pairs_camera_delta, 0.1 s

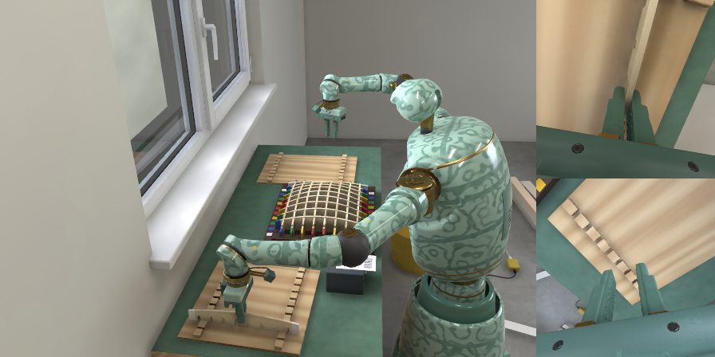R 265 -185 2146, 6 89 45, -80 -22 56, 25. L -71 374 1383, 7 90 43, -25 43 -87, 5. Base. Camera 1001, -6 -89 -45

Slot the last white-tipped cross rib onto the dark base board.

R: position x=+0 y=+0 z=+0 rotation rx=-0.1 ry=+0.0 rz=+0.0 | L: position x=+1 y=-34 z=-10 rotation rx=+0.2 ry=+0.1 rz=+0.2 grip=-5 | base forward=+0 left=+0 turn_left=+0.0
